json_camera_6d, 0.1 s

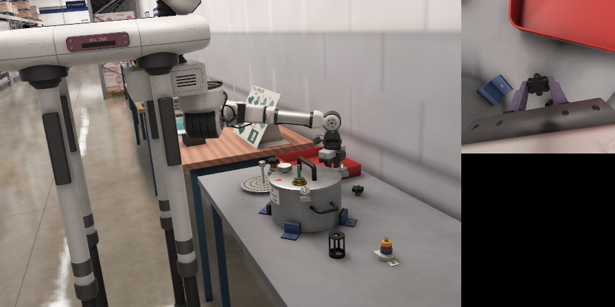R 388 93 1665, 9 95 29, 72 -26 65, 39. Base. Camera 660, -9 -95 -29
{"arm": {"position": [0.388, 0.093, 1.665], "rotation": [-0.693, -0.153, 0.705, 0.716, -0.264, 0.647], "gripper": 0.039}, "base": [0.000, 0.000, 0.000]}

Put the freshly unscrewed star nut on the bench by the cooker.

{"arm": {"position": [0.391, 0.115, 1.675], "rotation": [-0.658, -0.169, 0.734, 0.748, -0.254, 0.612], "gripper": 0.000}, "base": [0.000, 0.000, 0.000]}
